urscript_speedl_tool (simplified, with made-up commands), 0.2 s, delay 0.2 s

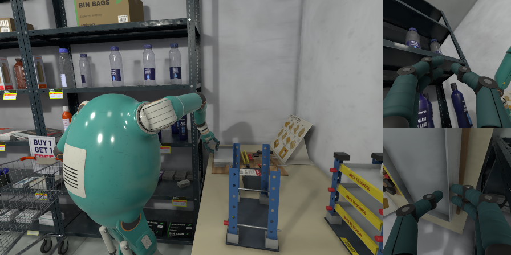R 140 462 1391, 41 89 22, -91 39 12, 13, tips 0 -16 145, 12 14 146, -12 14 146. L -344 217 1304, 51 -83 23, 72 27 -64, 12, tips 0 15 146, 12 -14 147, -12 -14 147. Base. Camera 539, -1 21 98, 100 3 0

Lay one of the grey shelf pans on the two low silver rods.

right: speedl(in_tool([0.002, 0.002, 0.005, 0.00, 0.00, 0.00]), a=5)
right: rq_move(228)
right: set_thumb([0.000, 0.000, 0.000])
right: set_index([0.000, 0.000, 0.000])
right: set_middle([0.000, 0.000, 0.000])
left: speedl(in_tool([0.000, 0.000, 0.000, 0.00, 0.00, 0.00]), a=5)
left: rq_move(230)
left: set_thumb([0.000, 0.000, 0.000])
left: set_index([0.000, 0.000, 0.000])
left: set_middle([0.000, 0.000, 0.000])
set_base([0.000, 0.000, 0.00])
